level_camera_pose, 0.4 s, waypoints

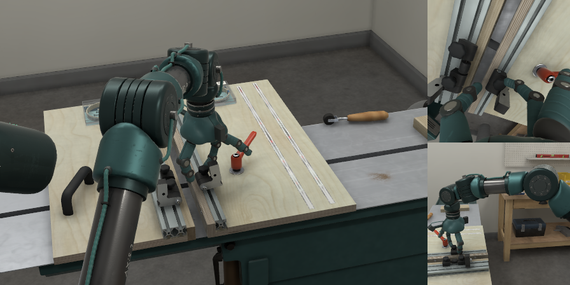R -57 865 1347, 0 100 1, 75 -1 66, 83, tips 0 -42 145, 35 103 129, 12 16 143, -12 104 128, -35 103 128. Camera 944, -2 51 86, 100 4 0
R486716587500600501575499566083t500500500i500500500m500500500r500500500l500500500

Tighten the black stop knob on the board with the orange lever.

R485717585500600500574500567042t500542487i500501499m500473487l500500501
